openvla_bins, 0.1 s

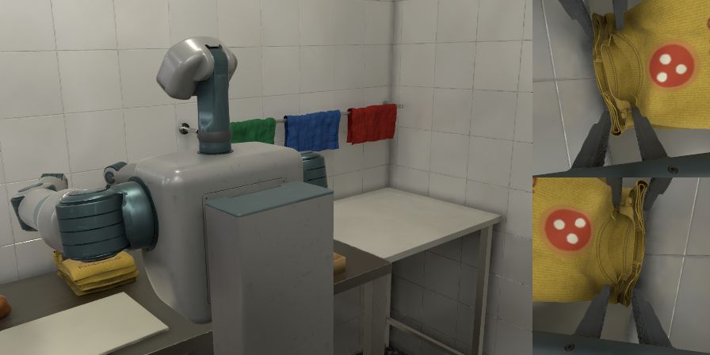R -544 216 1791, -25 88 41, -58 -48 66, 36. L -660 241 1700, -9 84 53, 58 48 -66, 35. Base. Camera 710, -2 -97 -24

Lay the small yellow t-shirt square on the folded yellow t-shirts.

128 126 128 128 128 128 72 127 125 129 128 128 128 71 128 128 128
